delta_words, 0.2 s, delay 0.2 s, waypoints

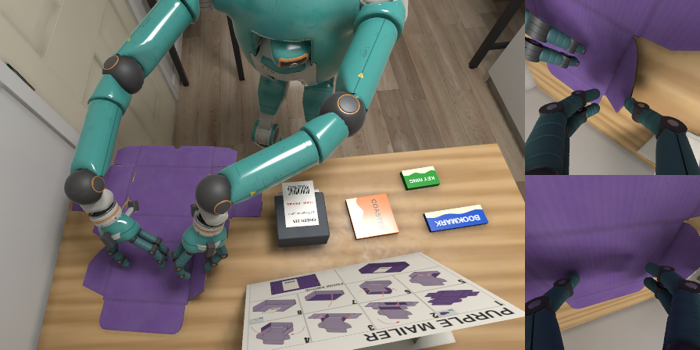R -344 755 156, 24 86 -46, 96 -26 1, 92, tips 0 -56 146, 12 53 147, -12 53 147. L -201 720 132, -33 86 -39, 86 44 25, 33, tips 0 25 145, 12 -25 146, -12 -26 146. Base. Camera 789, -7 89 45, 100 8 0

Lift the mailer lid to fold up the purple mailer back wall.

R up 1 away 1 tipaway 1 tipright 1 close 1t500501500i500500500m500501500 L right 16 down 18 near 1 tipleft 1 close 6t500494499i500500500m500500500 B500500500
